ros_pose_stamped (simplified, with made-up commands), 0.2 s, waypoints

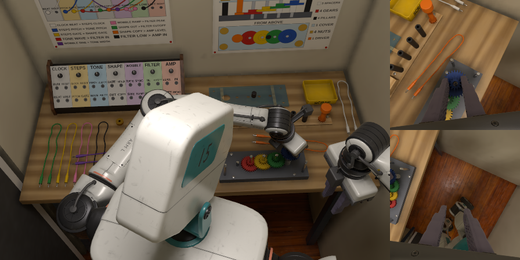R 280 -300 268, 0 0 -100, -83 -56 0, 36. L 503 -187 111, 34 -23 -91, -56 -83 0, 26. Base. Camera -210 -135 1178, 54 20 -82, 30 -95 -3
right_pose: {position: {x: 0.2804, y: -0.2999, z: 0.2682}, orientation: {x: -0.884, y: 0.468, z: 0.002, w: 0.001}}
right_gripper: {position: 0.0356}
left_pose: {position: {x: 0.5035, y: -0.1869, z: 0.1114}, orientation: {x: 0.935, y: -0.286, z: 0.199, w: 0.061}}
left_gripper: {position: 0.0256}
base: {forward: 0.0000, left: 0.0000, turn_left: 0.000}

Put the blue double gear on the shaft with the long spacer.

right_pose: {position: {x: 0.2803, y: -0.3000, z: 0.2682}, orientation: {x: -0.884, y: 0.468, z: 0.002, w: 0.001}}
left_pose: {position: {x: 0.5035, y: -0.1869, z: 0.1064}, orientation: {x: 0.936, y: -0.285, z: 0.199, w: 0.061}}
left_gripper: {position: 0.0000}
base: {forward: -0.0001, left: 0.0000, turn_left: 0.000}
